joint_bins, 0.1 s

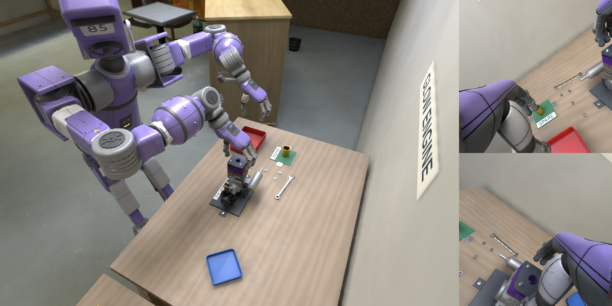R joints 114 9 -88 101 53 -87 83, 491 110 171, 0 0 -100, 98 17 0, 70, tips 15 5 124, 21 90 126, 4 91 125, -12 91 122. L joints 135 93 -105 138 62 -73 58, 402 327 181, 0 0 -100, -98 -17 0, 57, tips 15 -10 124, 21 -82 125, 4 -82 125, -12 -82 122. Torso joints 443. Base. Camera 876 -425 796, -46 58 -68, 79 61 -1

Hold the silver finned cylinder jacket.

125 128 126 128 124 130 129 188 128 128 128 128 127 128 128 127 128 128 127 128 128 128 128 128 128 128 128 135 128 128 128 128 128 128 128 129 128 128 129 128 128 128 128 128
